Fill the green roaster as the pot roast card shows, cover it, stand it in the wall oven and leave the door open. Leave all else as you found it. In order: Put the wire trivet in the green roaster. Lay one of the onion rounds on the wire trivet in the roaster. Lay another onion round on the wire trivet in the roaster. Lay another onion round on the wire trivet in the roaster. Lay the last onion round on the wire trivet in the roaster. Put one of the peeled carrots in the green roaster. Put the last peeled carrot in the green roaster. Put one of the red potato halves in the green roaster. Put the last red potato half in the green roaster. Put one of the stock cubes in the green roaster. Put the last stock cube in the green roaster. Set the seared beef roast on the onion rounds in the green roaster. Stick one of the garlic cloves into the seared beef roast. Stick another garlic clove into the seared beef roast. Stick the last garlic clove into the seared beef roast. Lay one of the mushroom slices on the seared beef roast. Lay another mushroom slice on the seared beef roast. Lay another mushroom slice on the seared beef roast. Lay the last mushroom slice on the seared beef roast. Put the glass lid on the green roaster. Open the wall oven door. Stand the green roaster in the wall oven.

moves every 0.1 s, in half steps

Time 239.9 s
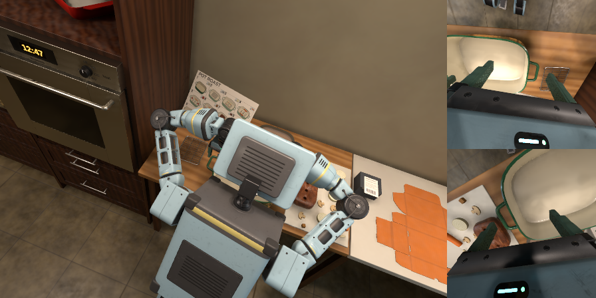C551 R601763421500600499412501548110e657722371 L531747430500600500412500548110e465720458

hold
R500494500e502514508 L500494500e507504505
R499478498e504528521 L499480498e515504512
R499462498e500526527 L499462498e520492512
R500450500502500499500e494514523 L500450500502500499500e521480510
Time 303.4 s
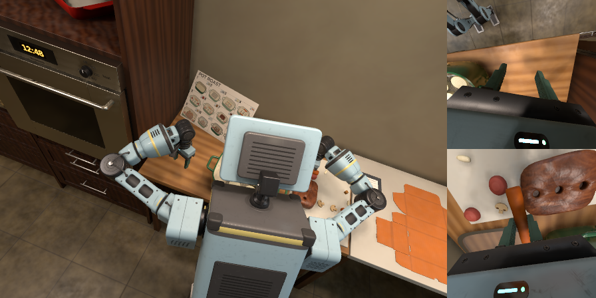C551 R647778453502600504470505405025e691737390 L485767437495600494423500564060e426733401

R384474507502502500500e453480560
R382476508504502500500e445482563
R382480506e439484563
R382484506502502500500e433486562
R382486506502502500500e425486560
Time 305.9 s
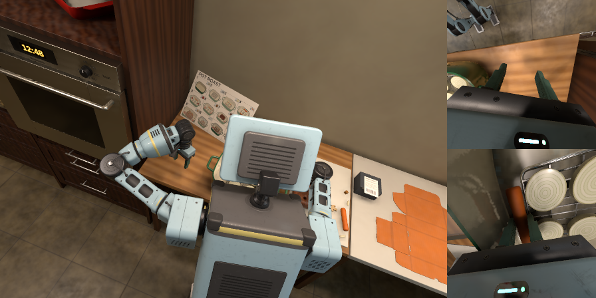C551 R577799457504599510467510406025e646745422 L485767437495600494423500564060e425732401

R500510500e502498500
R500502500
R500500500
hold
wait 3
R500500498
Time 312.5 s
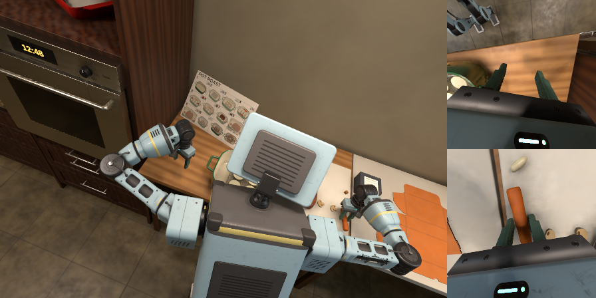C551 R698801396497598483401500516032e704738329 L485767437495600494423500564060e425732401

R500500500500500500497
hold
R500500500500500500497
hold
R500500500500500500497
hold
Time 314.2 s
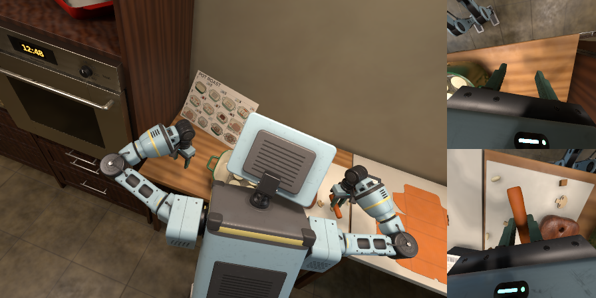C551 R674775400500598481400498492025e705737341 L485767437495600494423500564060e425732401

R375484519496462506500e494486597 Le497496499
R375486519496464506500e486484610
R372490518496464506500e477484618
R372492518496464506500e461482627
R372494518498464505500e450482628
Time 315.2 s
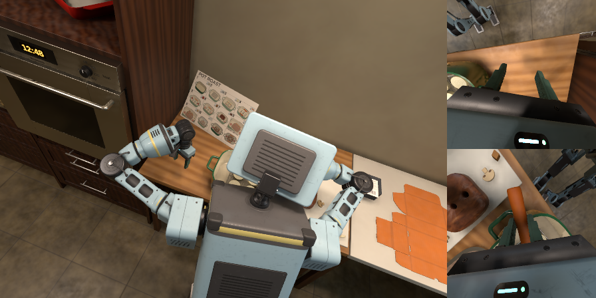C551 R605772410506597476431487429025e678730403 L485767437495600494423500564060e426732401

R372510518497464508500e383498586
R372512518497464508500
R374514518496464506500
R380516517494466507500
R391514516496470506500e390508534
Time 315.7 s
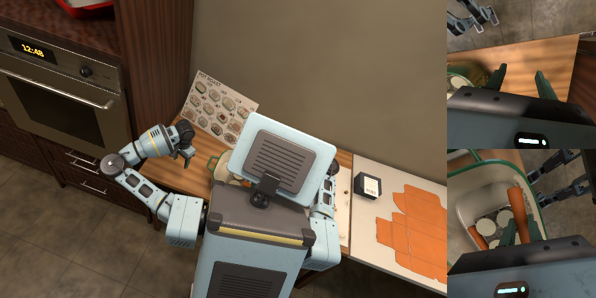C551 R575775414509596475455482413025e646731422 L485767437495600494423500564060e426732401

R417510511498476505500e421486518
R446506507499484503500e451474507
R476502504e477480502
R493502503
R499500503501500502500
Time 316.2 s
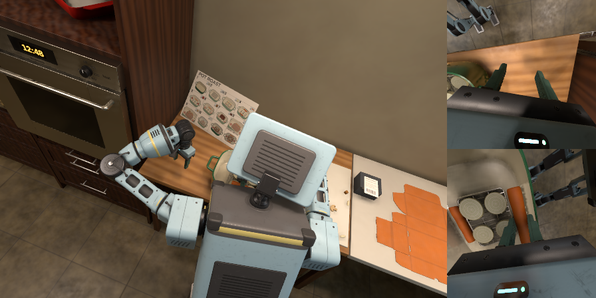C551 R562776416510596475467480408025e633728425 L485767437495600494423500564060e426733401

hold
R500502500
R500516500
R500534500
R500562500
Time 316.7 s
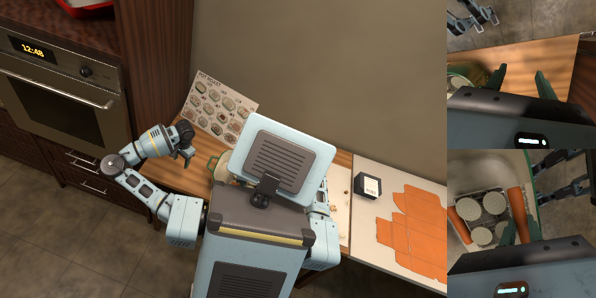C551 R562781416510596475467480408025e634730425 L485767437495600494423500564060e426733401

R501584502499500503500
R501584502
R500570500e500532500
R498546501
R500526500502500499505
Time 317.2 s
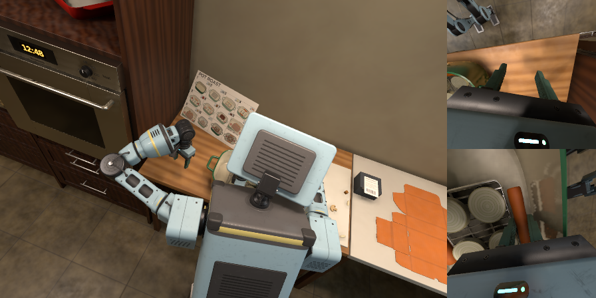C551 R562799416509596475467479408025e634740425 L485767437495600494423500564060e426733401

R500510500
hold
hold
hold
hold
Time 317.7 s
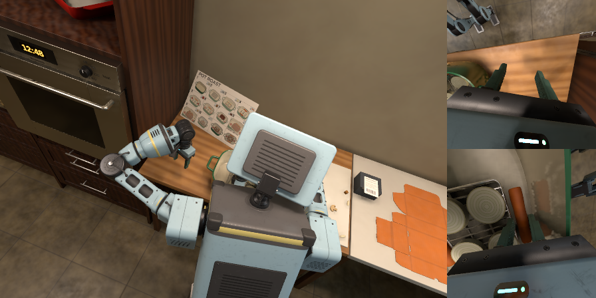C551 R562800416509596475467479408030e634741425 L485767437495600494423500564060e425733401

hold
R500484500
R503464501
R513434505
R527412512500502500540
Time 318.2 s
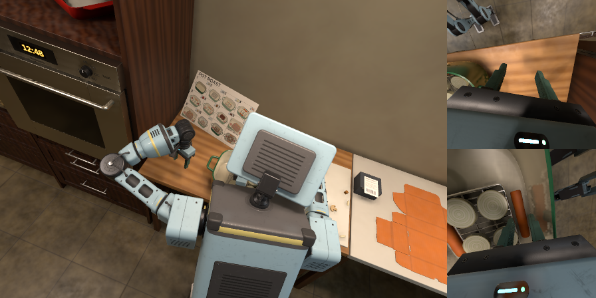C551 R564790417509597475467480408030e635737425 L485767437495600494423500564060e425733401

R554410522502504499540
R578424533504506498540
R598448541505506498529e583464471
R608470545505506498500
R614482547505508498500e588470456
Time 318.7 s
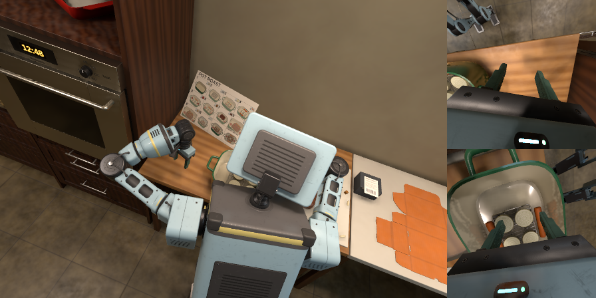C551 R588775427509597479462484409073e654727419 L485767437495600494423500564060e425733401

R615490549505508496500e582470454
R614494549507508497500e575484453
R614500547505506498500e570506455
R613494550507506497500
R614506549505508496500
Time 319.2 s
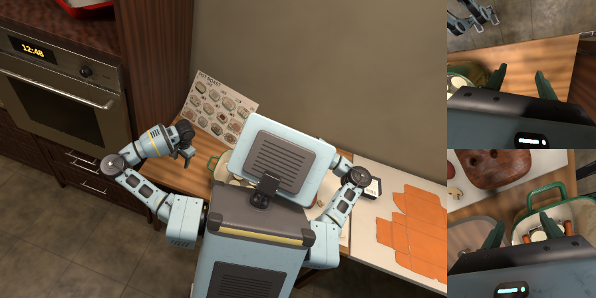C551 R618773440510598484455490411073e674725406 L485767437495600494423500564060e426733401

R614512549505508498500
R615514549507508497500e540508462
R612516548507508497500
R612518548507508497500
R612522548505506498500
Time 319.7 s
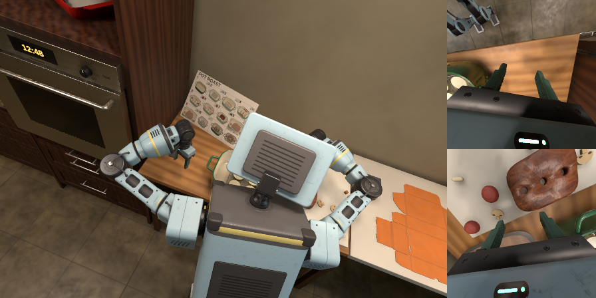C551 R649778453510599488449495414073e685728396 L485767437495600494423500564060e425733401

R612524548507506497500
R599534545507506497500e510512489
R583546537505506498500e505512496
R550546523
R519540509
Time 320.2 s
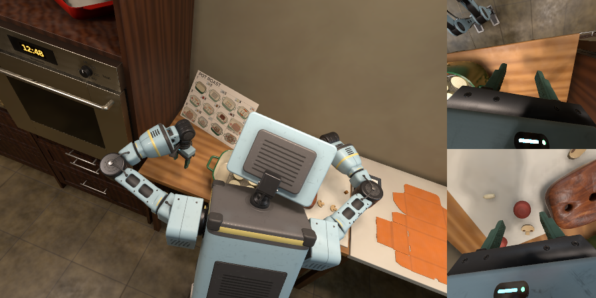C551 R670788462511599491445499417073e687732394 L485767437495600494423500564060e425732401

R502522504
R498508501
hold
hold
R500512500500500500497
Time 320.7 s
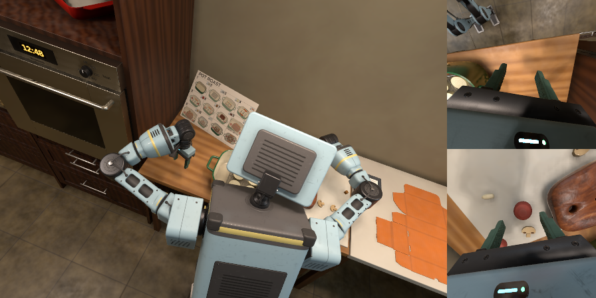C551 R670790462512599492445500416073e688733394 L485767437495600494423500564060e425732401

R499526498
R500546496500502500497
R501560493
R502554495502500499497
R503534497
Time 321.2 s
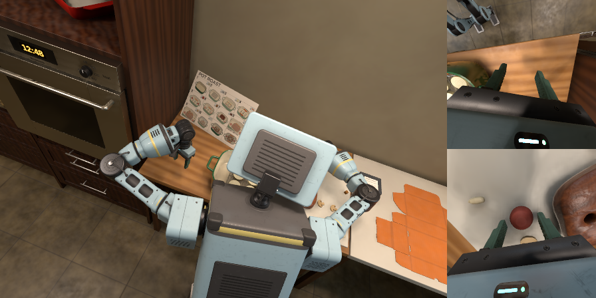C551 R670802461512599492445500417065e688738393 L485767437495600494423500564060e425732401

R499516498500500500497
hold
hold
R500500500501500502497
hold
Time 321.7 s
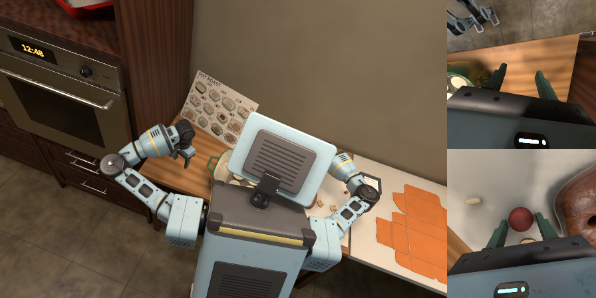C551 R670803461511599492444500417059e688739393 L485767437495600494423500564060e425732401

R502500499500500500497
hold
R500498500500500500497
hold
R500500500500500500497
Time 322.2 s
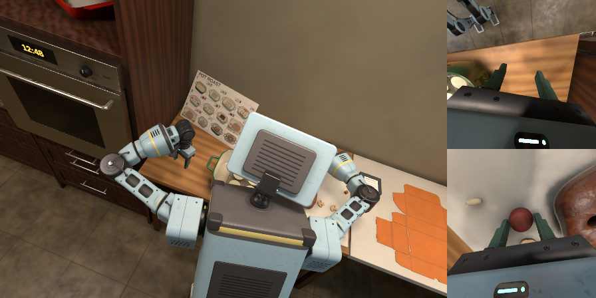C551 R670803461511599492444500417053e688739393 L485767437495600494423500564060e425732401

hold
R500500500500500500497
hold
R500500500500500500497
hold
R498500501500500500497
hold
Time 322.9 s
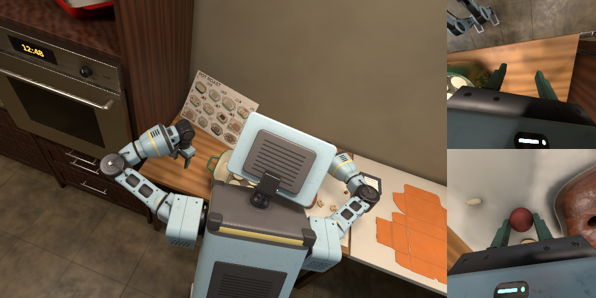C551 R670803461511599492444500417047e688739393 L485767437495600494423500564060e425732401

R500500500
hold
hold
R500484500
R500464500
R495436498e503470497
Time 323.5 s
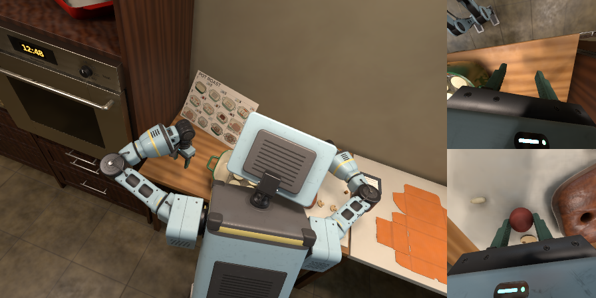C551 R670798461511599492444500417047e689738392 L485767437495600494423500564060e425732401

R483416492500498500500e501458497
R452422476500496500500
R418440460500492500500
R400460449499490498500
R396462450500490500500
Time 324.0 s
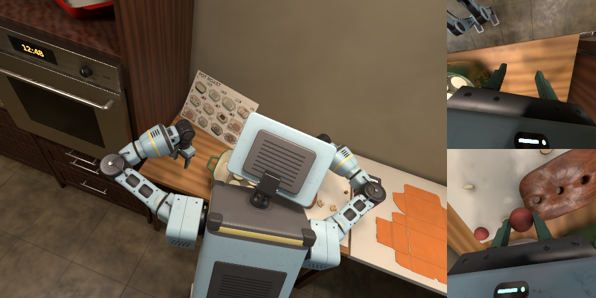C551 R652781452512599494450501414047e689731392 L485767437495600494423500564060e425733401

R395464449500490500500
R393468448498490501500e477478526
R393472448498490501500e470474531
R393476448498490501500e465478538
R390478447500490500500e455480542
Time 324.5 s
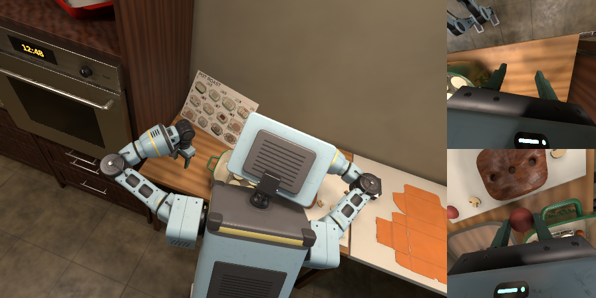C551 R624773438513599495458501409047e682725398 L485767437495600494423500564060e425732401

R390482447500490500500e448478545
R390488447498490501500e441480549
R396502450498490501500e436488549
R422542463499492503500e450510540
R455584479498496501500e471538528
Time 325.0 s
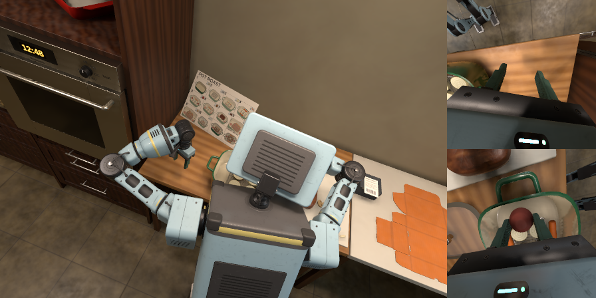C551 R600775426514599496465501406047e667722411 L485768437495600494423500564060e426733401

R486608493e492556517
R503614501e503562507
R509600505e505554502
R507576506
R505550502
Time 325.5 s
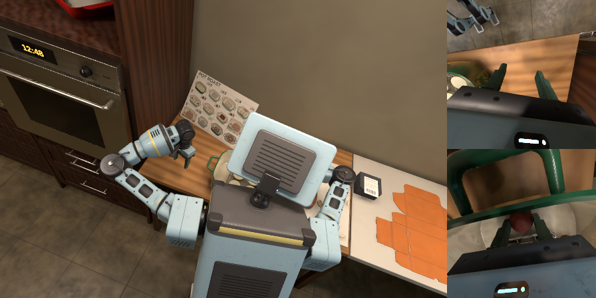C551 R599802426514599495466500406047e666736413 L485767437495600494423500564060e426732401

R503528501501498502511
R500512500
R500502500500500500500
R500498500
R500500500
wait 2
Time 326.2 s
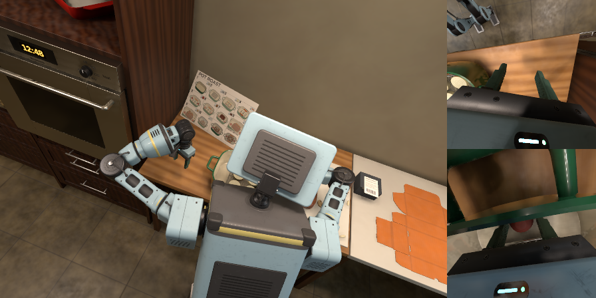C551 R600804426513599495466500406058e667738413 L485767437495600494423500564060e425732401

R500484500
R500462500
R500428500
R500402500
R501386502500502500500e500432491
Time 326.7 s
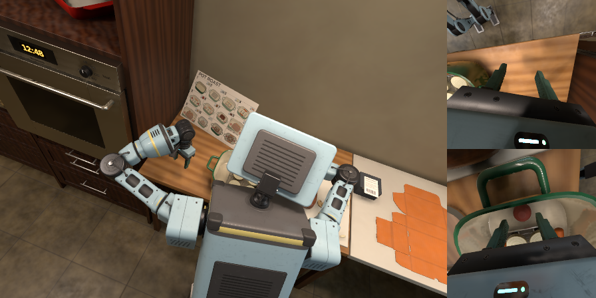C551 R600787426513599496466500406058e667731412 L485767437495600494423500564060e425732401

R509384509503504501515
R534410537506514504500
R561450567509528505500
R578484585511536506500
R584506594514538507500
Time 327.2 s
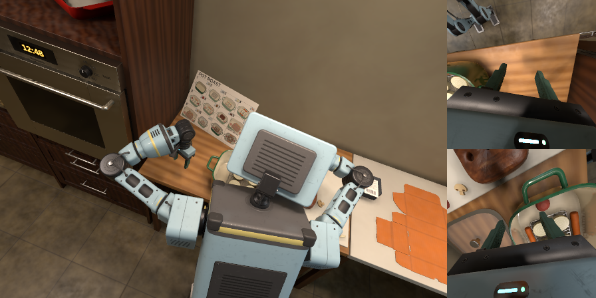C551 R613771441509600501447505416073e675723405 L485767437495600494423500564060e425732401

R584518594515538509500e539518469
R584520594515538509500e529518476
R584522594515538509500e522518481
R584526594513538509500e515522489
R584530594514538511500e510522493
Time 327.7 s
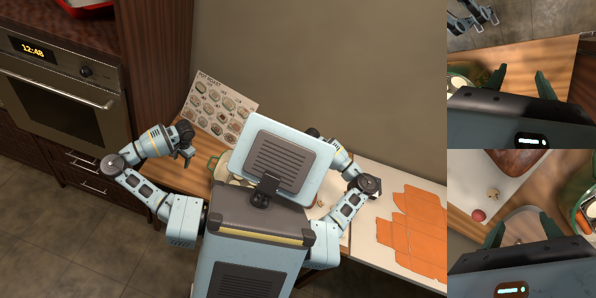C551 R635777466502599511420508440073e682728400 L485767437495600494423500564060e425732401

R583534592514538511500e503522501
R583534592514538511500
R581538591512536512500
R576540586512534512500
R569534580511532510500
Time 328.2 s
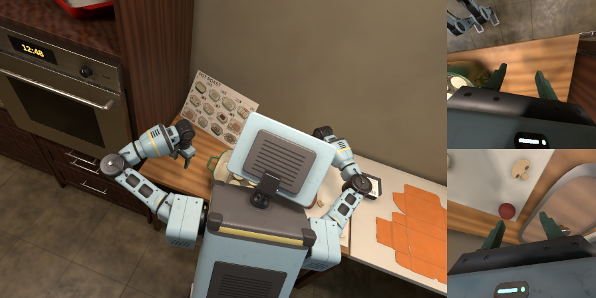C551 R655785487496598521405503468073e680734402 L485767437495600494423500564060e425732401

R551526560508524507500
R533518538506516504500
R515510519
hold
hold
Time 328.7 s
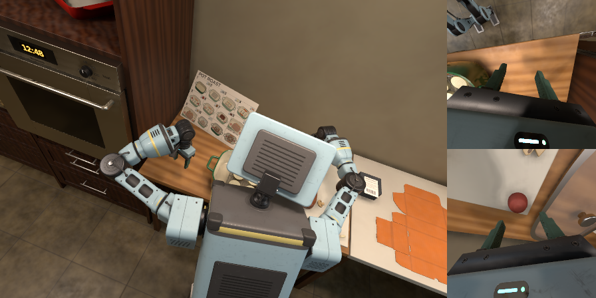C551 R663789497495597525402500480073e676737406 L485767437495600494423500564060e425732401

hold
R500512500500500500497
R501526497
R505548496501500502497
R505560496e505522498
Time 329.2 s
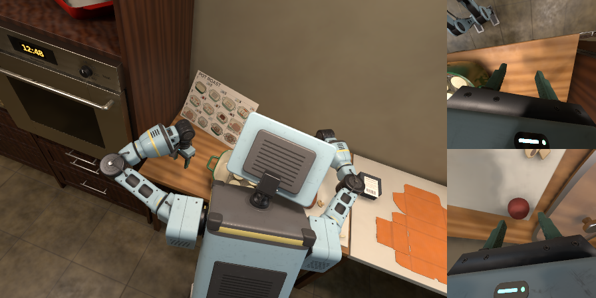C551 R664795496495597526402500480067e676740406 L485767437495600494423500564060e425732401

R505554496500500500497
R501534497500500500500
R501516497500500500497
hold
hold
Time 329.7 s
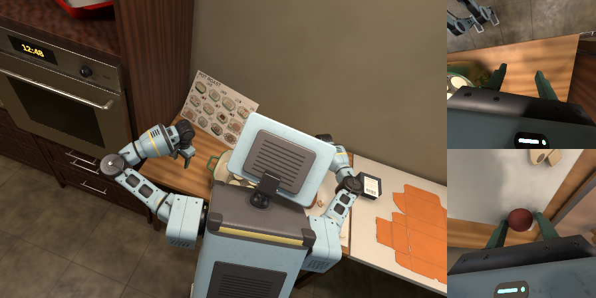C551 R664803495495597525402500480061e677743405 L485767437495600494423500564060e425733401

R500500500500500500497
hold
R500500500500500500497
hold
R500500500500500500497
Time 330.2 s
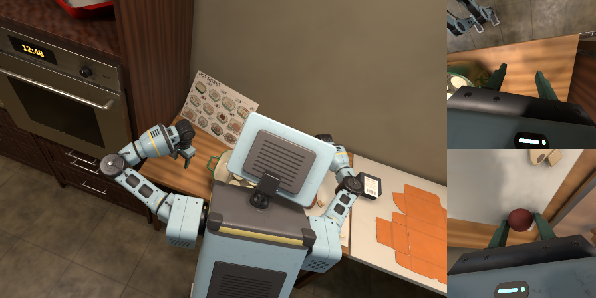C551 R664803495495597525402500480052e677743405 L485767437495600494423500564060e425733401

hold
R500500500500500500497
hold
R500500500500500500497
hold
R500500500500500500497
hold
R500500500500500500497
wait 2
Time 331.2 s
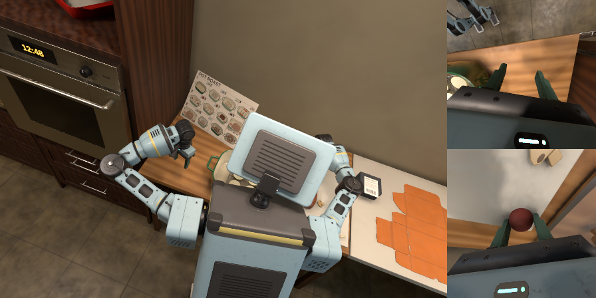C551 R664803495495597525402500480047e677743405 L485767437495600494423500564060e425733401

R498482501
R495462498
R477434493500494500500
R455418483500490500500
R423424471498482501500e507460492
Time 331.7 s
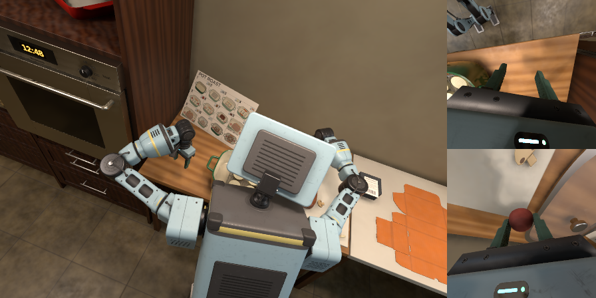C551 R657788493493596525403500475047e678738404 L485767437495600494423500564060e425733401

R399446462497476499500
R386462457497474499500
R382468457498472501500
R381474455498472501500e482484515
R380474453497472499500e474482521
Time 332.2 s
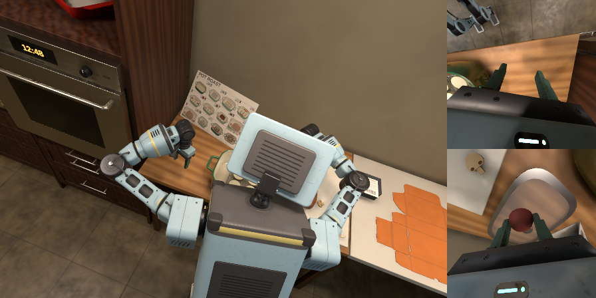C551 R627779481488597522412500452047e677732405 L485767437495600494423500564060e426733401

R380478453497472499500e471486522
R379482456498470501500e462486528
R379484456498470501500e460486527
R380486453500472500500e454488530
R380490453501472502500e445492534
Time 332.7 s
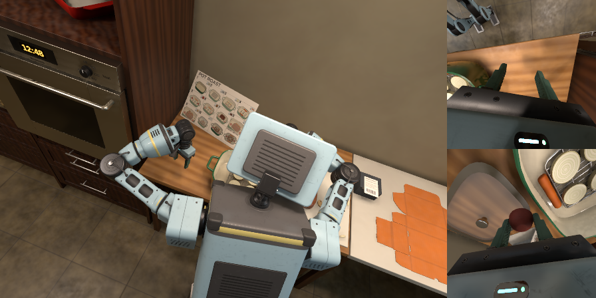C551 R598774470484597518426500432047e666728413 L485767437495600494423500564060e426732401

R380494453499472503500e441496534
R379492456499472503500e432490533
R378498454501472502500
R378502454501472502500
R380512453501472502500
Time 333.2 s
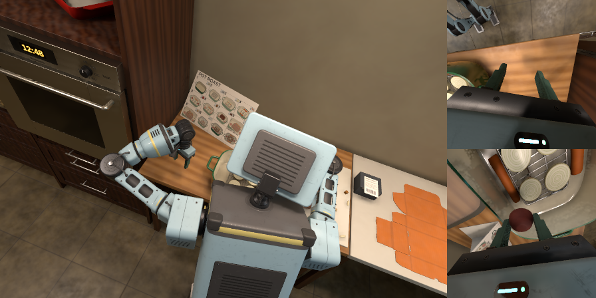C551 R562774457479597512449499414047e648727421 L485767437495600494423500564060e426732401

R388532456501472502500
R397556461501474502500e425528519
R418582469501480502500e436538514
R442600478501486502500e451550509
R468600488
